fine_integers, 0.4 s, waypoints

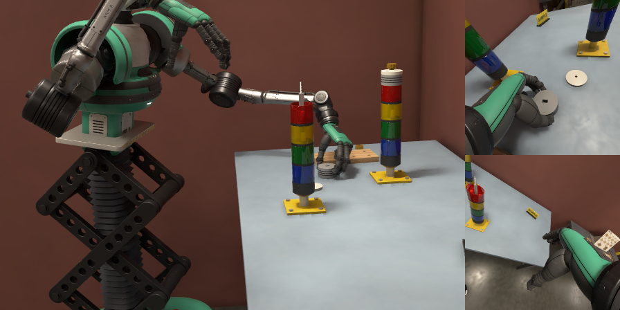R 379 -400 426, 0 0 -100, 100 0 0, 96, tips 15 -12 123, 21 106 124, 4 106 125, -13 107 122, -28 104 102. L 594 178 28, -24 -29 -93, -78 63 0, 55, tips 15 -8 124, 24 -79 125, 6 -78 126, -10 -40 66, -21 -39 60. Base. Camera 743 -1616 580, -23 94 -27, 97 23 -6
37923,-39953,42574,-22170,-22209,-51,9600,1495,-1208,12305,2111,10568,12423,396,10635,12531,-1254,10671,12162,-2815,10437,10222,59421,17789,2826,11975,-25133,2303,5471,1487,-841,12445,2371,-7864,12532,580,-7758,12573,-973,-3983,6587,-2144,-3881,5956,0,0,0

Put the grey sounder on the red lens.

37878,-39939,42580,-22201,-22222,14,9600,1492,-1200,12307,2112,10562,12425,393,10631,12533,-1256,10666,12164,-2816,10434,10224,59433,17797,3485,11960,-25069,2328,3687,1601,-3192,12162,2291,-6610,12350,580,-6705,12251,-969,-4016,6083,-2044,-3960,5576,7,41,2
